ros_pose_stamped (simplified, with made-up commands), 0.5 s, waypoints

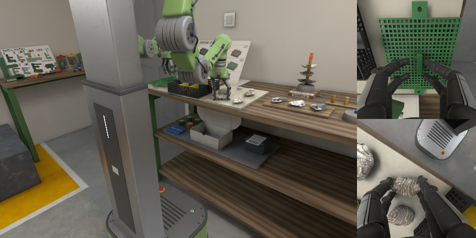R 400 -103 836, -4 6 -100, -56 83 7, 53, tips 19 -58 150, 18 11 156, -18 7 155, -18 -60 150. L 514 363 890, 0 0 -100, 4 100 0, 30, tips 18 23 146, 18 -23 146, -18 -23 146, -18 23 147. Base. Camera -502 -716 1180, 65 65 -40, 69 -72 -6
right_pose: {position: {x: 0.4000, y: -0.1033, z: 0.8356}, orientation: {x: 0.292, y: -0.956, z: -0.033, w: 0.011}}
right_gripper: {position: 0.0528}
right_thumb: {thumb_x: 0.0186, thumb_y: -0.0581, thumb_z: 0.1501}
right_index: {index_x: 0.0184, index_y: 0.0107, index_z: 0.1562}
right_middle: {middle_x: -0.0184, middle_y: 0.0073, middle_z: 0.1553}
right_ring: {ring_x: -0.0184, ring_y: -0.0598, ring_z: 0.1500}
left_pose: {position: {x: 0.5142, y: 0.3629, z: 0.8897}, orientation: {x: -0.018, y: -1.000, z: 0.002, w: 0.001}}
left_gripper: {position: 0.0299}
left_thumb: {thumb_x: 0.0183, thumb_y: 0.0233, thumb_z: 0.1462}
left_index: {index_x: 0.0184, index_y: -0.0226, index_z: 0.1462}
left_middle: {middle_x: -0.0184, middle_y: -0.0228, middle_z: 0.1464}
left_ring: {ring_x: -0.0184, ring_y: 0.0226, ring_z: 0.1468}
base: {forward: 0.0000, left: 0.0000, turn_left: 0.000}

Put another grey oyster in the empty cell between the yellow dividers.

right_pose: {position: {x: 0.3999, y: -0.1031, z: 0.8398}, orientation: {x: 0.292, y: -0.956, z: -0.031, w: 0.011}}
right_gripper: {position: 0.0360}
right_thumb: {thumb_x: 0.0176, thumb_y: -0.0522, thumb_z: 0.1511}
right_index: {index_x: 0.0184, index_y: 0.0126, index_z: 0.1564}
right_middle: {middle_x: -0.0184, middle_y: 0.0046, middle_z: 0.1546}
right_ring: {ring_x: -0.0184, ring_y: -0.0538, ring_z: 0.1520}
left_pose: {position: {x: 0.5143, y: 0.3630, z: 0.8896}, orientation: {x: -0.018, y: -1.000, z: 0.002, w: 0.001}}
left_thumb: {thumb_x: 0.0183, thumb_y: 0.0226, thumb_z: 0.1456}
left_index: {index_x: 0.0184, index_y: -0.0229, index_z: 0.1462}
left_middle: {middle_x: -0.0184, middle_y: -0.0231, middle_z: 0.1464}
left_ring: {ring_x: -0.0184, ring_y: 0.0229, ring_z: 0.1469}
base: {forward: -0.0001, left: 0.0000, turn_left: 0.000}
